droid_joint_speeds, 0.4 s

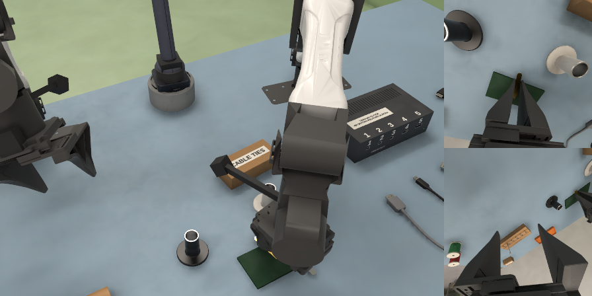R joints 7 -20 123 53 81 23, 294 -225 121, 38 21 -90, 18 94 30, 75. L joints 30 53 53 77 88 53, 423 39 16, -5 -1 -100, -38 92 1, 12. Camera 782 -158 594, -69 24 -69, 33 95 1

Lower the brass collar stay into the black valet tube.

[0.00, 0.00, 0.00, 0.00, 0.00, 0.00, 0.00, 0.02, -0.06, 0.10, -0.06, 0.06, 0.03, 0.70]
